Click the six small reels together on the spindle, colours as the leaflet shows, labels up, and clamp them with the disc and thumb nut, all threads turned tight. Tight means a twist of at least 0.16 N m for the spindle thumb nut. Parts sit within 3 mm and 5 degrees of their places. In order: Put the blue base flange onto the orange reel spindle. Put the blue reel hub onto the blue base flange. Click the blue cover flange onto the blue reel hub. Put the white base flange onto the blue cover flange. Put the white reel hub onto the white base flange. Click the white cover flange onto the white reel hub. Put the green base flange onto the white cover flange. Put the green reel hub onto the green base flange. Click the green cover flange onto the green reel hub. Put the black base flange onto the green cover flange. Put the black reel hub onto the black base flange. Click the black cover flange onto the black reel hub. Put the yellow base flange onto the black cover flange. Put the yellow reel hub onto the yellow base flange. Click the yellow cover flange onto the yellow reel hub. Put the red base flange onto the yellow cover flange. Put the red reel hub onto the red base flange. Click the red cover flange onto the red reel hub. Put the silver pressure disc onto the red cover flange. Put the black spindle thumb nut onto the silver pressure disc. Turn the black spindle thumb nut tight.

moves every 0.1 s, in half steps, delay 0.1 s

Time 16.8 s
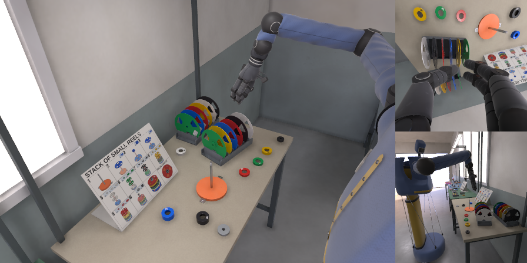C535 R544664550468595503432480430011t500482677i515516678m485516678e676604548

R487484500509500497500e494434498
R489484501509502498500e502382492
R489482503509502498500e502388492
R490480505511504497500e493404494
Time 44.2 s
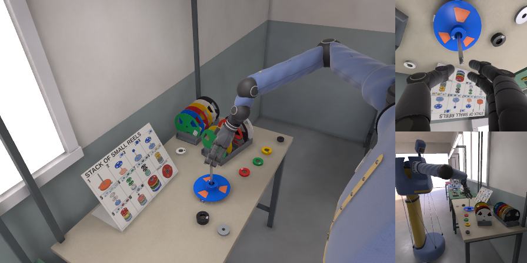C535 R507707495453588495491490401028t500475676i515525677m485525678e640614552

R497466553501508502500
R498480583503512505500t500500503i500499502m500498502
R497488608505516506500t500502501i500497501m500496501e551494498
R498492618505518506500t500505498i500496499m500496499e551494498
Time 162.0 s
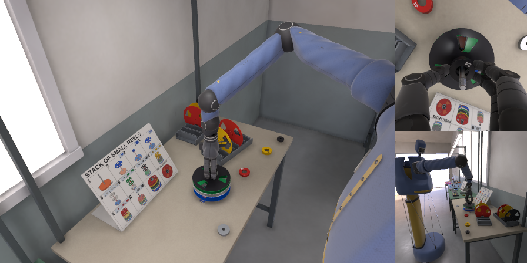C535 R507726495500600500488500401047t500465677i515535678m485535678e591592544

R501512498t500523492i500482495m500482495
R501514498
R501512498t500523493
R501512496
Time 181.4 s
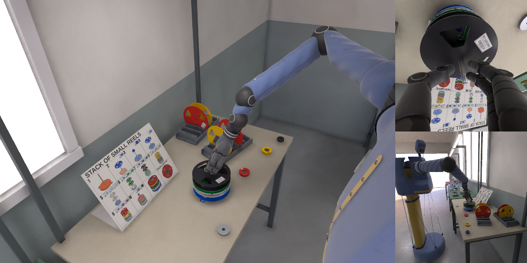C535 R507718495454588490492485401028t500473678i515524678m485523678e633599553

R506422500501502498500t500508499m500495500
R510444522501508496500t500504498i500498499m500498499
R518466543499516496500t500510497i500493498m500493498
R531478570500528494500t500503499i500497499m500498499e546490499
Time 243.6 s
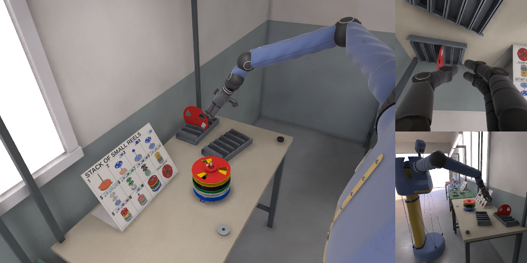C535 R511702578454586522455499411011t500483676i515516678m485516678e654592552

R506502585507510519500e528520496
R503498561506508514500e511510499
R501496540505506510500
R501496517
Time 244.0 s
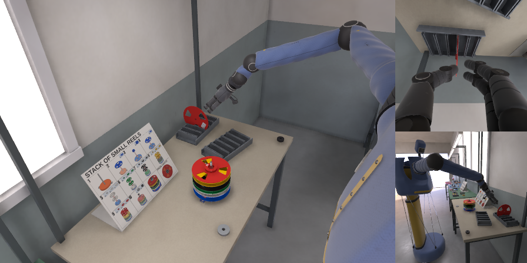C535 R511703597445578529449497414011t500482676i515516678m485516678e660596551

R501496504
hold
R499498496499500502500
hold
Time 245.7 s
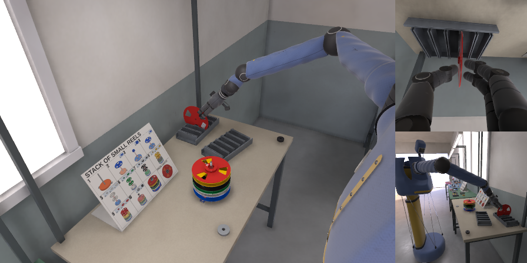C535 R502717606444577531448497414011t500482676i515516678m485516678e647602553

hold
R501494496
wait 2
R499498498t500505500i500496500m500496500
R498498499
Rt500505500i500496500m500496500
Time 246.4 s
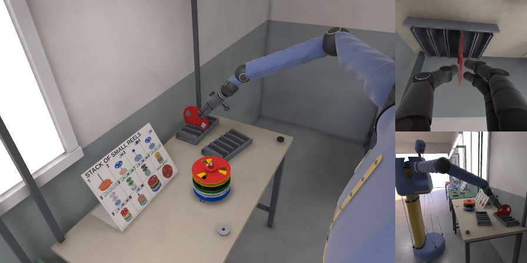C535 R502717606444577531448497415011t500483676i515516678m485516678e646602553

Rt500505500i500496500m500496500
R501496496t500505500i500496500m500496500
Rt500499500i500495500m500495500
Rt500510495i500493497m500492497
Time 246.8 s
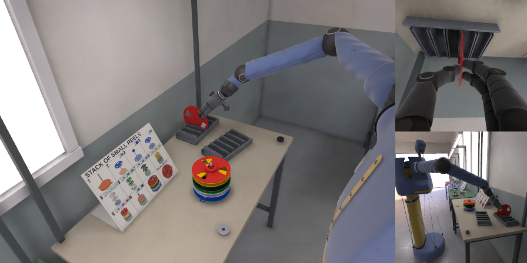C535 R501717606444577531448497415000t500489677i515511678m485511678e646602553

R501494496t500521488i500485492m500485492
R506478493t500530482i500479489m500480489e504492501
R511456491e513482500
R519430485t500528484m500480490
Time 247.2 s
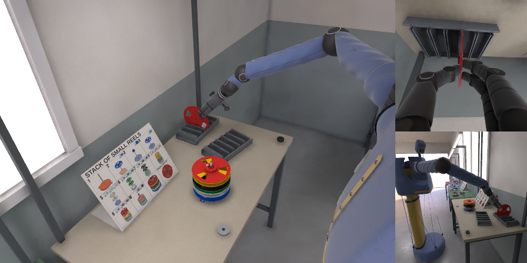C535 R502716606444577531448497415000t500490676i515509677m485509677e646602553

R528412477
R535392475
R540382472e561468491
R538382472e557470490
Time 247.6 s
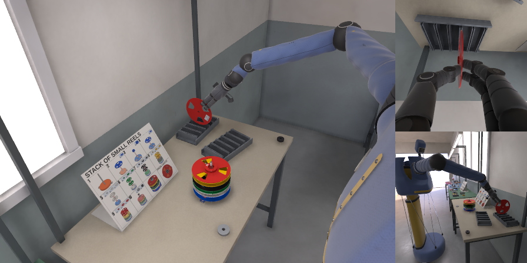C535 R506702603444576532448497415000t500491675i515509677m485509677e657596552

R533392472498500499500e547476491
R526422468495500503500e538488493
R521450458488500507500
R519478437478500512500
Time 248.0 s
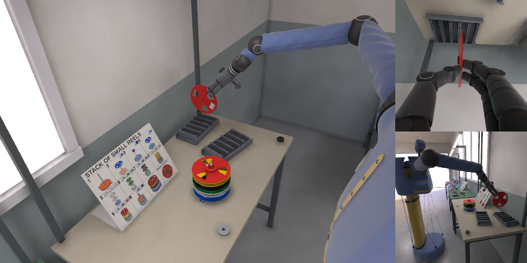C535 R514678597443576531448495415000t500491675i515509677m485509677e669591550

R519496416467500519500
R519510393459500525500
R519516380453498530500
R519524372450498533500
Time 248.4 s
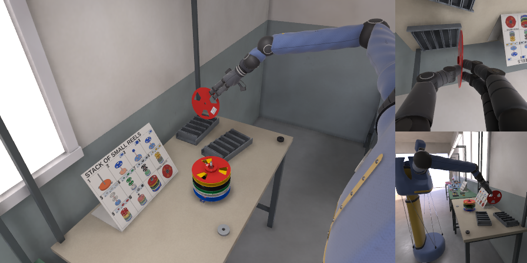C535 R518677580434573516449471419000t500491675i515509677m485509677e681595547

R518528372448498535500
R518530372448496535500
R518532372448496535500
R518534370446498534500
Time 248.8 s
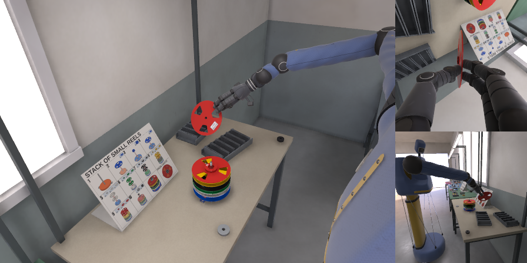C535 R520682557420560495458438433000t500491675i515509677m485509677e695602542

R518534370448498535500
R518536372448498535500e490522505
R516538375450498533500e462526514
R514538385455498532500
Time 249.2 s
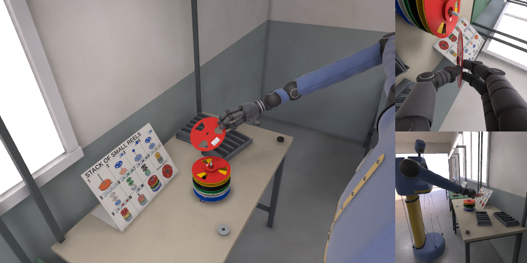C535 R524690526408531475478409466000t500491675i515509677m485509677e698607540

R513544393458498529500
R512546412465500525500
R509546434473500519500t500527485i500479489m500479489
R505546462486500512500
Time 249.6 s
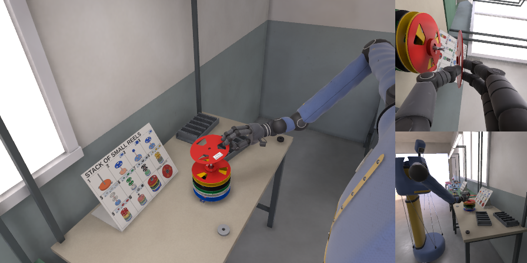C535 R526698505405505469496400494000t500491675i515509677m485509677e686615544

R503542482e470546502
R502526494
R501510496
hold
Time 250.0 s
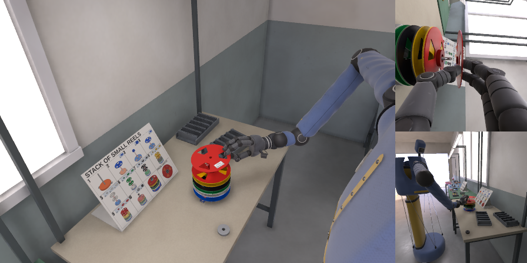C535 R527706500405498469502400500000t500491675i515509677m485509677e679624545

R501498496
hold
hold
R501506496
R501516496
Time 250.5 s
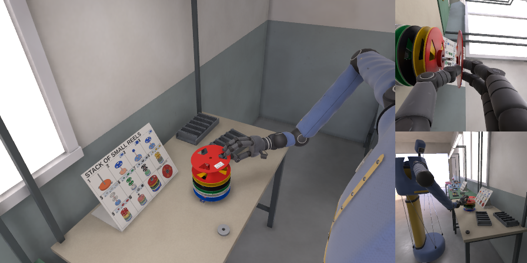C535 R527706500405498469502400500000t500491675i515509677m485509677e679624546

R499520496
R499520496
R499516496
R501514496
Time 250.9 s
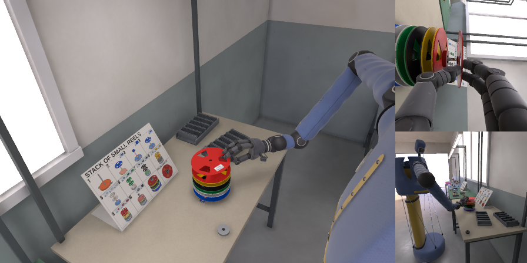C535 R527710500405498469502400500000t500491675i515509677m485509677e676626546

hold
hold
hold
R501498498
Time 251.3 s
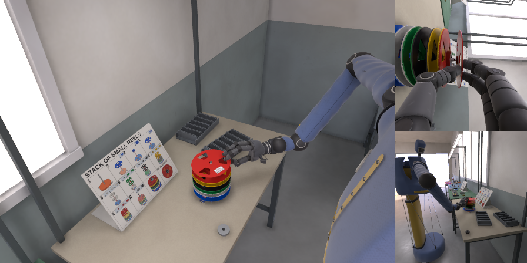C535 R527713500405498469502400500000t500491675i515509677m485509677e675628546

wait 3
R501498496t500514493i500489495m500489495
R501500496t500499500i500499500m500499500
Rt500499500i500501500m500501500
Rt500498500i500502500m500502500
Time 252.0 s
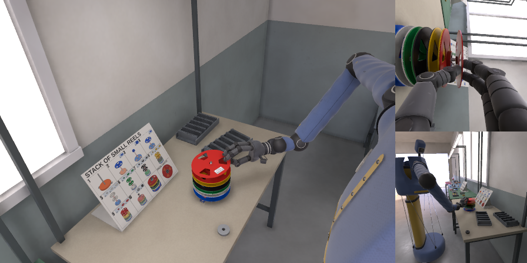C535 R527713500405498469502400500000t500490676i515510678m485510678e675628546

Rt500497499i500503499m500503499
Rt500492500i500508500m500508500
Rt500492500
R499498498501500498500t500495501
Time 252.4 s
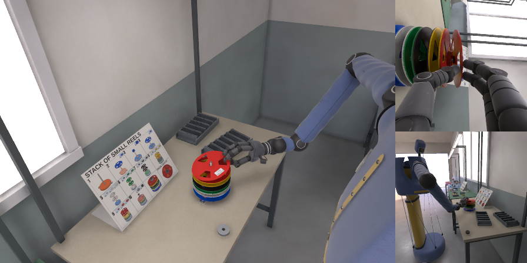C535 R527713500405498469502400500007t500485675i515514677m485514677e675628546

R497498497503500489500t500497501
R495498496507500475500t500497501
R491498495511500462500t500496501
R490496493514500452500
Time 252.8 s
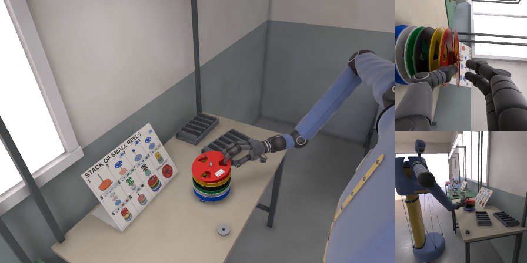C535 R526714500405507470493400498016t500481676i515519678m485519678e678624546

R490498493518498447500t500496501
R489498495518498447500t500497501
R497496497515498458500e501460504
R510496503507500475500
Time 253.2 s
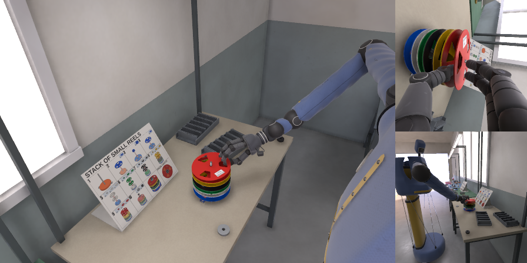C535 R524715499414542472460409487019t500478676i515519678m485519678e684613545

R520498504503500489500
R522502504
R520506502t500499501
R520510504t500499501
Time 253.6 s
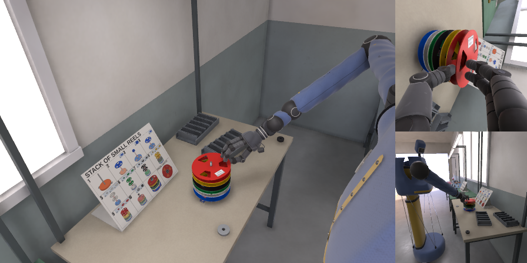C535 R527715500419552474450415484018t500479677i515519678m485519678e686610545

R520514504
R518516503
R512514502t500494502
Rt500499500
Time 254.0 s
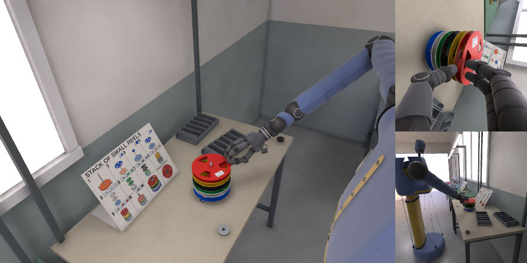C535 R531718501419553474450415484017t500480677i515519678m485519678e689610544

Rt500501499
R501496496
Rt500499499i500502500m500502500
R504492499507494498500t500497500i500503500m500503500
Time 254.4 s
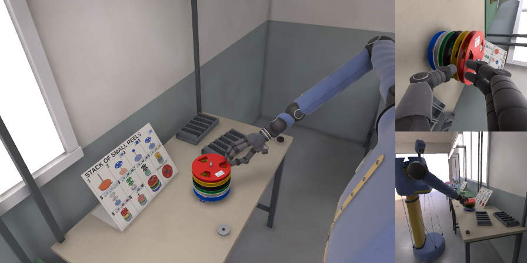C535 R532719502419553474450415484018t500479677i515519678m485519678e689610544

R508484500514488496500
R516470503523480494500
R522460504534472491500
R514458502541464489500
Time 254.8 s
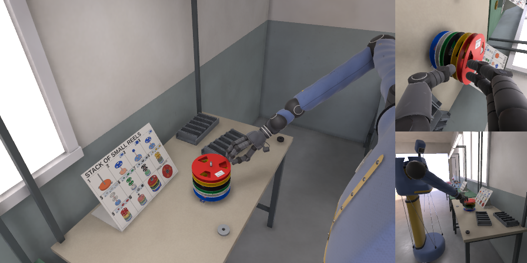C535 R534717502423557472450418472023t500476677i515522678m485522678e692609543

R500464494545460488500
R477472485547460489500
R460482473547460489500e411474532
R449486468546460487500e389470536
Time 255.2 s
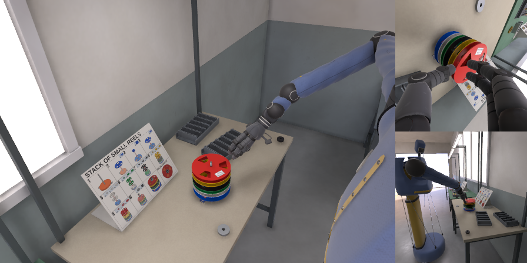C535 R535710502434570473457436436024t500476677i515522678m485522678e689605544

R445486467548460487500e376470532
R448488466547460489500e373472527
R450488466545462488500e366464521
R448494472536470490500
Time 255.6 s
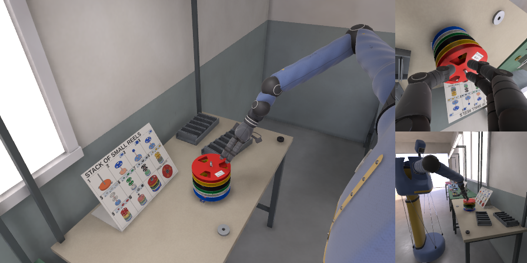C535 R524708497447583481477465409024t500476677i515522678m485522678e664599551

R443502483525480493500
R443508494514488496500
R445510502
R461514503
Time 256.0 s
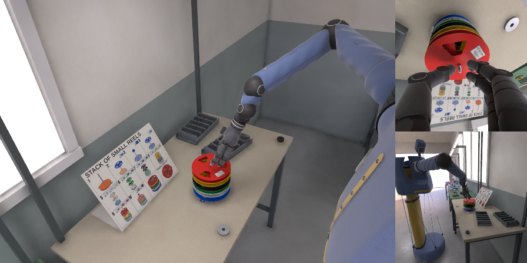C535 R513709494454588490492484402024t500476677i515522678m485522678e641594553

R481518501e477508499
R494518498e492506500
R499514496
R501514496
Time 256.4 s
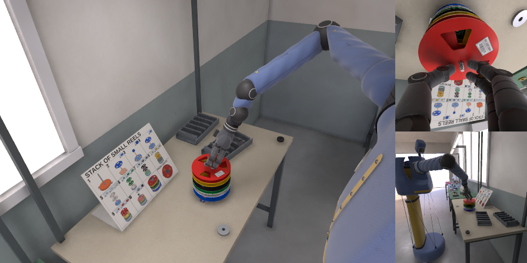C535 R507713495454588490492484402024t500476677i515522678m485522678e634595553

R502518494
R502518494
R501518496
hold
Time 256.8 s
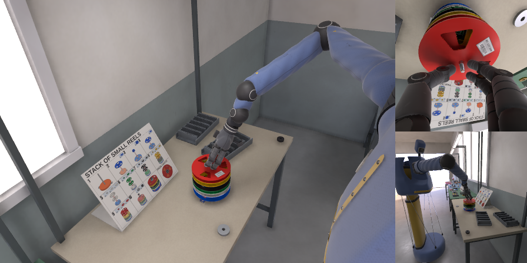C535 R507714495454588491492486401023t500477676i515523678m485522678e633596553

Rt500497502i500500501
R502516494t500499501i500499500m500498499
R502502494m500499500
R502482494t500498501i500501500m500501500
R502456494t500497501m500503501
R504434495500500500500i500502500m500503500e517470499
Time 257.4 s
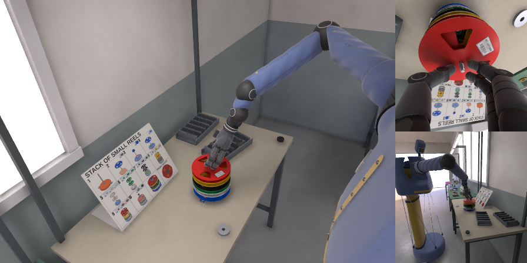C535 R507713495454588490492485401023t500476676i515523678m485522678e634595553

R507440477503498497500t500490500i500510500m500511500e497466497
R509462457505496491500t500482500i500518500m500518500e470470497
R513488429507492485500t500483500i500517500m500517500e431472492
R516504405508490479500m500511500
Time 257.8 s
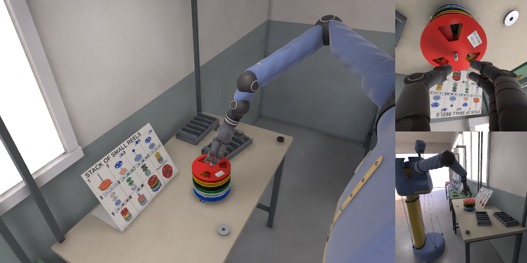C535 R508703492455589491493486401037t500469677i515529678m485529678e632589552

R521520387509488476500i500505500
R522526384509488476500
R524538386507488475500e351490460
R524552390507488475500e348502450
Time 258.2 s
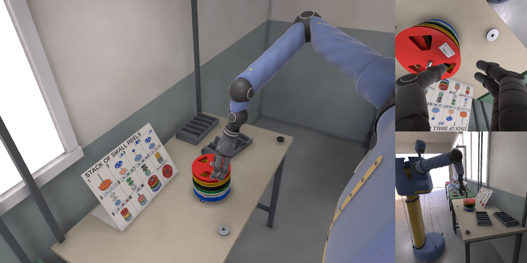C535 R512705473469595493499492400064t500456677i515543678m485543678e607584548

R523566396507488475500e352522445
R522586406507488477500e365548443
R518588418504488478500e382556442
R517584430503490482500e403560446
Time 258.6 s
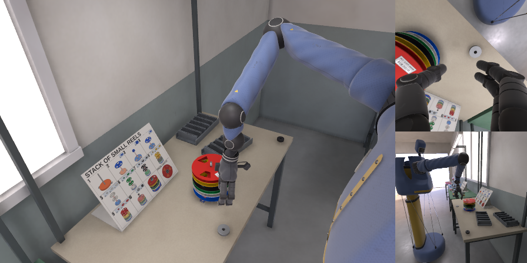C535 R517720449488599497507498400065t500456677i515543678m485543678e575587536

R513568441504492487500e423552452
R511548457503494490500e448540466
R506526473502496494500e470524483
R502508488e490506493
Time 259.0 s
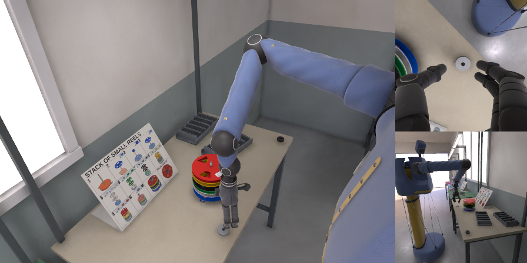C535 R521735437499600499513499401065t500456677i515543678m485543678e557598525

Re500504500
R501496498
hold
hold
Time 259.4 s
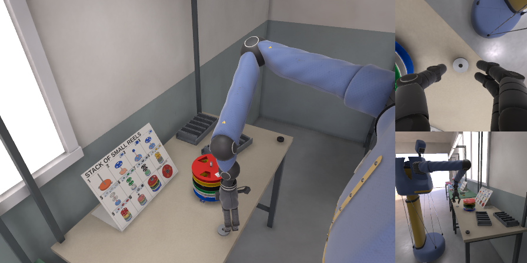C535 R521737436500600500514500401065t500456677i515543678m485543678e555598524

hold
hold
R494512498
R486530498
R484542497
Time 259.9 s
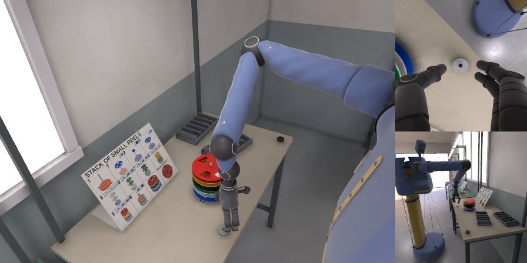C535 R521737436500600499514499401065t500456677i515543678m485543678e554599524

R484546497
R489542497500500500500
R495532496
R499528498
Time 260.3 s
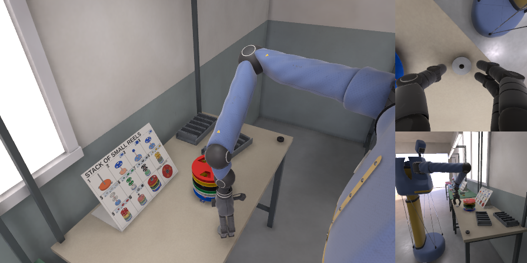C535 R517747436500600499514499401065t500456677i515543678m485543678e552607522

R501524498
R501514498
hold
hold
